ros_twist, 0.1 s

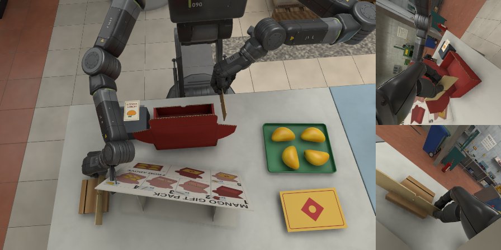R 593 -444 54, 0 -11 -99, -1 -99 11, 0, tips 15 38 125, 24 53 126, 7 54 126, -10 40 66, -22 39 60. L 380 15 216, 42 -11 -90, 5 99 -10, 0, tips 15 -41 124, 24 -54 126, 6 -54 125, -10 -43 56, -22 -42 51. Base. Camera 799 -111 894, -40 0 -92, 8 100 -3

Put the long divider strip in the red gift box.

right_twist: {linear: {x: 0.000, y: 0.000, z: 0.000}, angular: {x: 0.00, y: 0.00, z: 0.00}}
right_gripper: {position: 0.000}
right_thumb: {thumb_x: -0.001, thumb_y: 0.052, thumb_z: -0.019}
right_index: {index_x: -0.011, index_y: -0.023, index_z: -0.001}
right_middle: {middle_x: 0.000, middle_y: -0.032, middle_z: -0.010}
right_ring: {ring_x: 0.000, ring_y: 0.000, ring_z: -0.010}
right_little: {little_x: 0.010, little_y: 0.000, little_z: -0.010}
left_twist: {linear: {x: 0.000, y: 0.000, z: 0.000}, angular: {x: 0.00, y: 0.00, z: 0.00}}
left_gripper: {position: 0.000}
left_thumb: {thumb_x: 0.000, thumb_y: 0.000, thumb_z: 0.000}
left_index: {index_x: 0.000, index_y: 0.000, index_z: 0.000}
left_middle: {middle_x: 0.000, middle_y: 0.000, middle_z: 0.000}
left_ring: {ring_x: 0.000, ring_y: 0.000, ring_z: 0.000}
left_little: {little_x: 0.000, little_y: 0.000, little_z: 0.000}
cmd_vel: {linear: {x: 0.000, y: 0.000}, angular: {z: 0.00}}
